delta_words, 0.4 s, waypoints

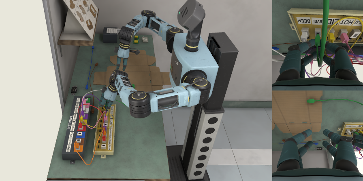R -54 990 1410, -15 99 -1, 2 0 -100, 28, tips 19 -22 131, 19 22 131, -19 22 131, -19 -22 131. L -142 1100 1183, -41 91 0, 3 2 -100, 5, tips 18 10 130, 19 -11 130, -19 -5 128, -19 4 128. Base. Camera 1173, 2 64 77, 100 -4 0

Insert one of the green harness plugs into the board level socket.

R right 1 away 1 open 1t500501500i500501500m500500500r500500500 L right 1 down 15 near 1 tipaway 0 close 5t500470480i500543463m500536469r500464468 B500500500
